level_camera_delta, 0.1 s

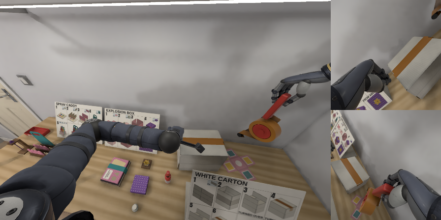R 476 258 374, -7 99 -11, -38 8 92, 17, tips 13 33 123, 23 64 126, 2 66 126, -12 54 122, -27 57 109. L 66 486 341, 4 99 15, -30 16 -94, 0, tips 14 -49 121, 22 -47 124, 5 -50 125, -13 -51 122, -28 -53 110. Base. Camera 1567, 0 63 78, 100 0 0

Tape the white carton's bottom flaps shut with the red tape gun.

R490498508500498500485t504532485i497479492m502485494r500500500 L491500501500498500500t506473484i497516491m500509495r500500500l500500500 B500500496
